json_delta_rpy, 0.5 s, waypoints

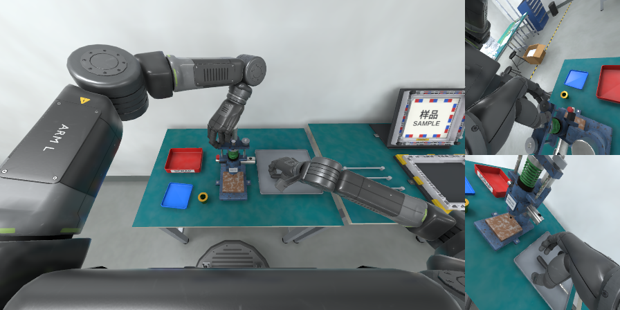R 361 -176 911, 0 0 -100, 94 35 0, 50, tips 15 14 124, 23 79 125, 6 79 125, -10 40 66, -21 39 59. L 430 35 1060, 0 0 -100, 75 -66 0, 24, tips 15 -27 125, 24 -66 126, 6 -67 126, -10 -40 66, -22 -39 60. Base. Head 0 52. Camera 70 -3 1443, 61 0 -79, 0 -100 0

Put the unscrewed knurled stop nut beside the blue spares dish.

{"right": {"position": {"x": 0.1, "y": 0.2, "z": 0.0}, "thumb": {"thumb_x": 0.1, "thumb_y": 0.1, "thumb_z": 0.0}, "index": {"index_x": -0.2, "index_y": -0.3, "index_z": 0.0}, "middle": {"middle_x": 0.0, "middle_y": -0.5, "middle_z": 0.0}, "ring": {"ring_x": -0.1, "ring_y": 0.2, "ring_z": -0.5}, "little": {"little_x": 0.6, "little_y": 0.1, "little_z": -0.5}}, "left": {"position": {"x": -0.7, "y": -0.1, "z": 0.1}, "rotation": {"roll": -0.3, "pitch": 0.1, "yaw": 19.9}, "grip": 0.06, "thumb": {"thumb_x": 1.8, "thumb_y": -18.2, "thumb_z": -4.9}, "index": {"index_x": -1.1, "index_y": 10.5, "index_z": -2.5}, "middle": {"middle_x": 0.1, "middle_y": 9.5, "middle_z": -3.1}, "ring": {"ring_x": 0.0, "ring_y": 0.0, "ring_z": -2.5}, "little": {"little_x": 0.5, "little_y": 0.0, "little_z": -2.5}}}
